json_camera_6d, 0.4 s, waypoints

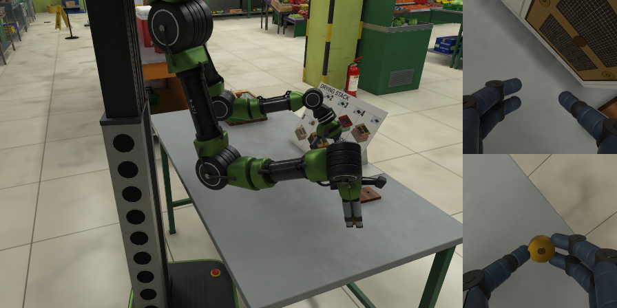R 322 167 959, 27 84 47, -23 53 -82, 19, tips 0 -18 143, 12 20 146, -12 16 145. L 359 13 1393, 1 88 47, 87 22 -43, 42, tips 0 30 145, 12 -29 146, -12 -29 147. Base. Camera 746, -1 -89 -46
{"right": {"position": [0.322, 0.167, 0.959], "rotation": [0.935, -0.112, -0.336, -0.230, 0.530, -0.816], "gripper": 0.019, "thumb": [0.000, -0.018, 0.143], "index": [0.012, 0.020, 0.146], "middle": [-0.012, 0.016, 0.145]}, "left": {"position": [0.359, 0.013, 1.393], "rotation": [0.487, -0.410, 0.771, 0.874, 0.221, -0.434], "gripper": 0.042, "thumb": [0.000, 0.030, 0.145], "index": [0.012, -0.029, 0.146], "middle": [-0.012, -0.029, 0.147]}, "base": [0.000, 0.000, 0.000]}

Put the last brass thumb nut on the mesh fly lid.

{"right": {"position": [0.323, 0.168, 0.959], "rotation": [0.935, -0.112, -0.336, -0.230, 0.530, -0.816], "gripper": 0.005, "thumb": [0.000, -0.009, 0.140], "index": [0.012, 0.008, 0.142], "middle": [-0.012, 0.010, 0.142]}, "left": {"position": [0.428, 0.105, 1.265], "rotation": [0.693, -0.342, 0.634, 0.721, 0.313, -0.619], "gripper": 0.042, "thumb": [0.000, 0.030, 0.145], "index": [0.012, -0.028, 0.146], "middle": [-0.012, -0.028, 0.147]}, "base": [0.000, 0.000, 0.000]}
